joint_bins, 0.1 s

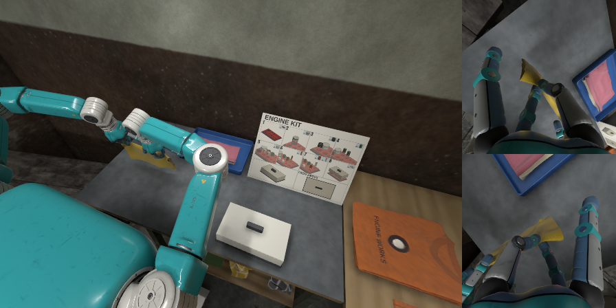R joints 103 16 -71 81 -100 91 72, 473 67 157, 30 1 -95, -92 -24 -30, 0, tips 0 -6 123, 83 0 119, 0 7 125, -76 0 122. L joints 106 72 -92 119 -90 72 84, 469 242 155, 31 1 -95, 92 24 31, 0, tips 0 7 125, 75 0 122, 0 -5 127, -75 0 121. Torso joints 357. Base. Camera 31 -405 782, 64 25 -72, 39 -92 3

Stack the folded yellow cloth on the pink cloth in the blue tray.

128 134 129 130 127 127 123 0 128 128 128 128 128 128 128 128 128 128 128 128 130 121 130 122 127 129 131 0 128 128 128 128 128 128 128 128 128 128 128 128 128 128 128 128
